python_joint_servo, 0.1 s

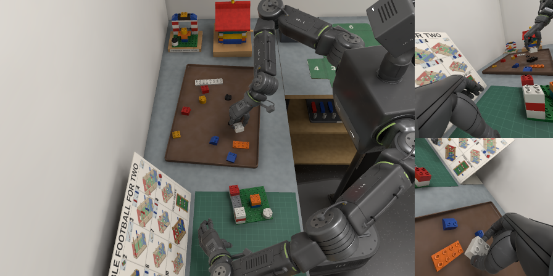R joints 98 57 -117 135 39 -65 85, 437 -163 99, 0 0 -100, 99 14 0, 16, tips 13 19 104, 12 57 105, 6 38 53, -8 35 47, -18 35 43. L joints 88 36 -138 47 -163 -69 -85, 577 228 66, -28 -51 -81, -56 78 -30, 81, tips 13 10 103, 18 -89 104, 3 -90 105, -11 -90 102, -24 -88 86. Torso joints 679. Base. Camera 626 634 1093, -5 -61 -79, -99 14 -5
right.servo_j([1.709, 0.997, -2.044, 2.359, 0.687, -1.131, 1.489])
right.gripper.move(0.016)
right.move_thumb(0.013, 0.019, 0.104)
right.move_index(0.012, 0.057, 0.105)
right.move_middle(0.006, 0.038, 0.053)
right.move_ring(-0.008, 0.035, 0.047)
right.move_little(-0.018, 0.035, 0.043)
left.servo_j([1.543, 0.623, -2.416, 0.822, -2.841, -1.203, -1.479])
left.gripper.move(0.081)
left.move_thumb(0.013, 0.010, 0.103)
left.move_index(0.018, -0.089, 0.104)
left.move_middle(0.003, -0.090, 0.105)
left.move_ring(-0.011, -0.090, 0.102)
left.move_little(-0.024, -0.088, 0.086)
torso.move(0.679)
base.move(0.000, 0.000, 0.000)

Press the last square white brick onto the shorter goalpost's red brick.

right.servo_j([1.662, 0.737, -1.981, 2.253, 0.717, -1.238, 1.652])
right.gripper.move(0.001)
right.move_thumb(0.016, 0.048, 0.093)
right.move_index(0.018, 0.027, 0.092)
left.servo_j([1.539, 0.622, -2.415, 0.817, -2.840, -1.205, -1.481])
torso.move(0.680)
